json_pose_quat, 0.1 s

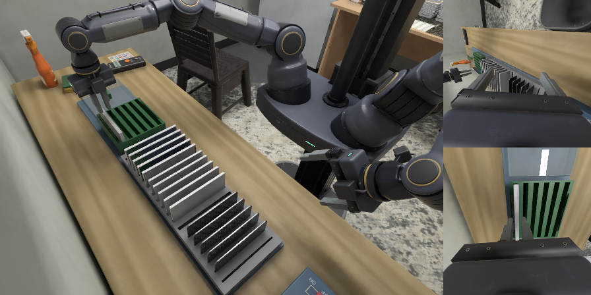R 635 -406 939, -1 0 -100, -100 -6 1, 16. L 386 192 979, 0 -70 -71, 1 71 -70, 103. Base. Camera 777 316 1449, -45 -52 -73, -77 64 2
{"right": {"position": [0.635, -0.406, 0.939], "rotation": [0.005, 0.729, -0.685, -0.006], "gripper": 0.016}, "left": {"position": [0.386, 0.192, 0.979], "rotation": [0.002, 0.003, 0.925, -0.380], "gripper": 0.103}, "base": [0.000, 0.000, 0.000]}

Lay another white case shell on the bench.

{"right": {"position": [0.632, -0.353, 0.943], "rotation": [0.005, 0.791, -0.611, -0.006]}}
